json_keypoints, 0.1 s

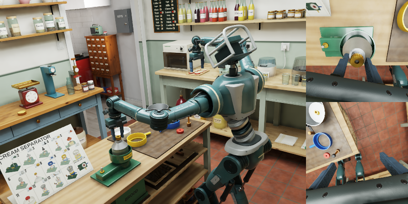R 476 -203 397, 0 0 -100, 0 -100 0, 110. L 355 608 200, 1 1 -100, -7 -100 -2, 41. Base. Camera -813 1235 870, 74 -57 -35, -63 -77 -10
{"right": {"points": [475.7, -203.0, 517.2, 475.8, -137.9, 397.2, 475.8, -267.9, 397.2]}, "left": {"points": [353.4, 606.7, 319.8, 352.7, 578.3, 199.3, 357.2, 638.7, 200.3]}, "base": [0.0, 0.0, 0.000]}

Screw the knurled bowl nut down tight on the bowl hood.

{"right": {"points": [475.9, -202.9, 517.1, 475.9, -137.9, 397.2, 475.9, -267.9, 397.1]}, "left": {"points": [353.4, 606.7, 319.5, 353.5, 588.3, 199.2, 356.5, 628.7, 199.9]}, "base": [-0.1, -0.1, 0.000]}
